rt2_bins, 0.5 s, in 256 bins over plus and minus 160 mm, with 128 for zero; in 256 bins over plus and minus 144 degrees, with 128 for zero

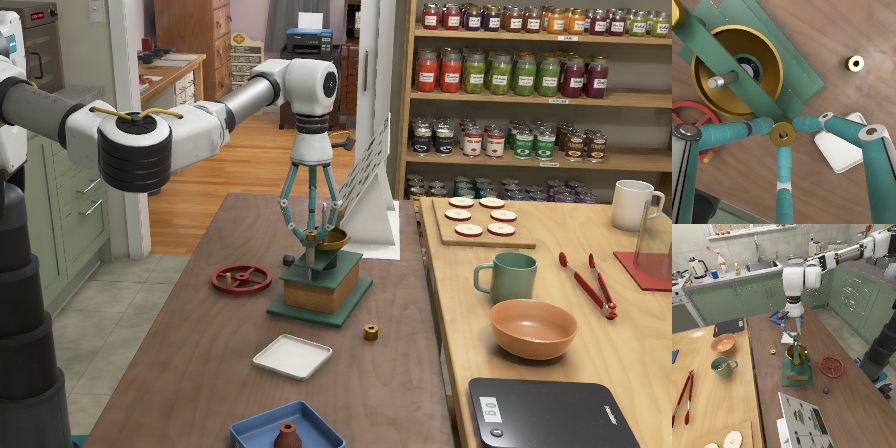R 627 -128 180, 0 0 -100, -11 -99 0, 22, tips 0 -18 199, 15 8 199, -14 8 199. Base. Camera 564 -1395 700, 8 93 -37, 100 -8 3

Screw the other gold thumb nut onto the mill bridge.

0 128 128 128 128 128 127 207 128 119 129 137 134 129 120 134 129 128 128 128
